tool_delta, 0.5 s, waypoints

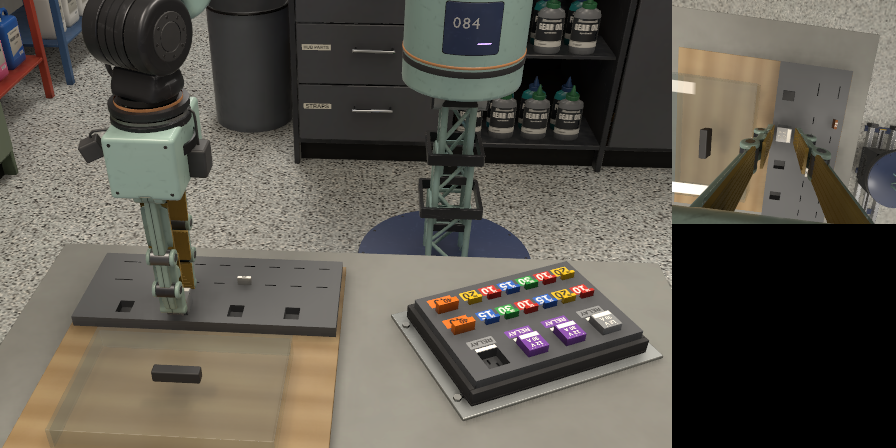R -209 593 764, 0 100 0, 7 0 100, 40. Base. Camera 659, 0 55 84, 100 0 0

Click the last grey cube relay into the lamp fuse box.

R500500500500500500460
